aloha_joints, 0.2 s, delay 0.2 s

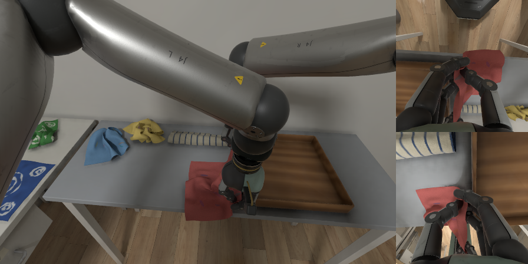R joints 120 7 -129 79 -61 37 -109, 600 -76 96, -3 0 -100, -1 -100 0, 0, tips 0 -6 144, 23 -6 143, 0 9 148, -23 -6 144. L joints 125 -2 -112 108 -59 25 110, 414 -67 92, 4 2 -100, 0 100 2, 0, tips 0 4 145, 23 5 143, 0 -11 150, -23 5 144. Torso joints 615. Base. Camera 139 6 550, 75 7 -66, 9 -100 0
[2.183, -0.039, -1.960, 1.880, -1.025, 0.430, 1.915, 0.00, 0.000, 0.004, 0.145, 0.023, 0.005, 0.143, 0.000, -0.011, 0.150, -0.023, 0.005, 0.144, 2.098, 0.128, -2.257, 1.384, -1.071, 0.650, -1.901, 0.00, 0.000, -0.006, 0.144, 0.023, -0.006, 0.143, 0.000, 0.009, 0.148, -0.023, -0.006, 0.144, 0.615, 0.000, 0.000, 0.000]

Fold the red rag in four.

[2.191, 0.051, -1.966, 1.966, -1.027, 0.404, 1.904, 0.00, 0.000, -0.008, 0.138, 0.023, 0.005, 0.143, 0.000, 0.004, 0.144, -0.023, 0.007, 0.143, 2.087, 0.049, -2.246, 1.319, -1.087, 0.688, -1.892, 0.00, 0.000, 0.004, 0.139, 0.023, -0.006, 0.143, 0.000, -0.003, 0.144, -0.023, -0.007, 0.143, 0.615, 0.000, 0.000, 0.000]
